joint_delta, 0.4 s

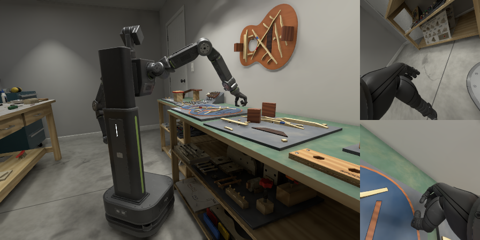R joints -17 121 -47 91 57 -13 105, 332 -693 828, 1 0 -100, 51 -86 0, 11, tips 14 23 90, 15 56 91, 5 37 62, -8 34 55, -18 33 50. L joints 8 43 -112 78 135 68 -31, 128 288 436, 6 5 -100, -98 -21 -7, 81, tips 13 10 103, 18 -89 104, 3 -90 105, -11 -90 102, -24 -88 86. Torso joints 641. Base. Camera -1001 -808 1035, 89 40 -22, 40 -92 -5

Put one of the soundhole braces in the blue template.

R708444223408380677446501t500500500m500500500l500500500 B500500500
